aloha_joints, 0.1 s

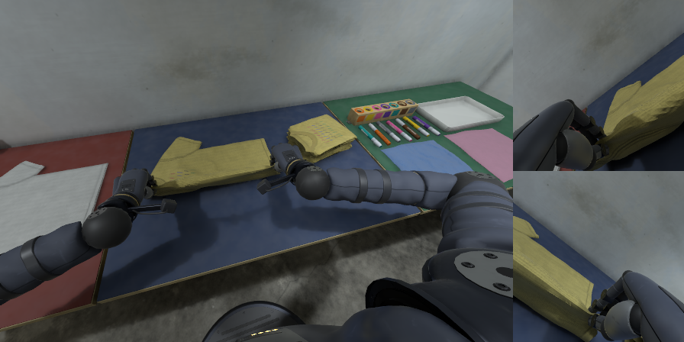R joints 47 59 -71 132 -1 -73 81, 520 -206 64, 45 -2 -89, 89 -3 45, 0, tips 15 39 125, 22 52 126, 2 50 125, -12 47 122, -28 49 109. L joints 54 53 -77 128 1 -72 81, 536 166 65, 45 -2 -89, -89 3 -45, 0, tips 15 -39 125, 21 -54 126, 4 -52 126, -12 -47 122, -27 -49 109. Torso joints 582. Base. Camera 125 -23 530, 63 -19 -76, -29 -96 0
[0.945, 0.933, -1.347, 2.240, 0.014, -1.261, 1.417, 0.00, 0.015, -0.039, 0.125, 0.021, -0.054, 0.126, 0.004, -0.052, 0.126, -0.012, -0.047, 0.122, -0.027, -0.049, 0.109, 0.825, 1.029, -1.244, 2.298, -0.016, -1.275, 1.421, 0.00, 0.015, 0.039, 0.125, 0.022, 0.052, 0.126, 0.002, 0.050, 0.125, -0.012, 0.047, 0.122, -0.028, 0.049, 0.109, 0.582, 0.000, 0.000, 0.000]

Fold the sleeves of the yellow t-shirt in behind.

[0.899, 0.941, -1.363, 2.263, -0.068, -1.269, 1.446, 0.00, 0.020, -0.078, 0.103, 0.019, -0.030, 0.115, 0.005, -0.040, 0.119, -0.012, -0.047, 0.122, -0.027, -0.050, 0.109, 0.777, 1.039, -1.258, 2.316, -0.099, -1.274, 1.459, 0.00, 0.020, 0.078, 0.104, 0.018, 0.027, 0.114, 0.005, 0.039, 0.119, -0.012, 0.048, 0.122, -0.027, 0.050, 0.109, 0.582, 0.000, 0.000, 0.000]
